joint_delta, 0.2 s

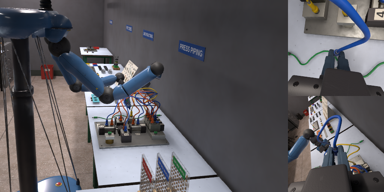R joints 18 39 90 73 -105 -37, 640 -181 1186, 25 89 -38, 89 -37 -27, 12. L joints -6 18 89 27 -91 -94, 586 57 901, 21 -48 -85, -93 16 -32, 12. Torso joints 700. Base. Camera -59 -1723 1559, 38 88 -29, 93 -37 7

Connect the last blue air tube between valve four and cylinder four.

R497499504499502503488 L503499501502500497488 B503477519
